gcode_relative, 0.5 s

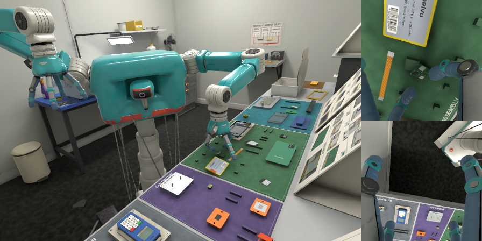R 370 -296 289, 1 0 -100, 0 100 0, 126, tips 0 -73 123, 72 0 123, 0 72 123, -72 0 123. L 451 203 26, 0 1 -100, 5 -100 -1, 28, tips 0 21 112, 96 0 108, 0 -20 112, -96 0 108. Base. Camera 1071 -145 447, -88 29 -39, 34 94 -7

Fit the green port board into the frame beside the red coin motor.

T2 G91 G1 X1.8 Y-0.4 Z-18.2 A-1.2 B-0.3 C-0.6 S28.2
